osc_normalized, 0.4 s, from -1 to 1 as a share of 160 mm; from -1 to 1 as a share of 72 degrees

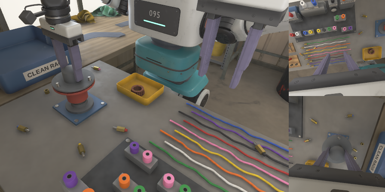R 472 -83 994, 0 0 -100, 5 -100 0, 60. L 380 339 1118, 0 0 -100, 0 -100 0, 56. Base. Camera 740 432 1326, -62 -49 -62, -63 77 2

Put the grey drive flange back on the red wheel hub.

[-0.002, -0.002, -0.032, -0.001, 0.006, 0.006, 0.22, 0.000, 0.000, 0.000, 0.000, 0.000, 0.000, 0.12, 0.000, 0.000, 0.000]
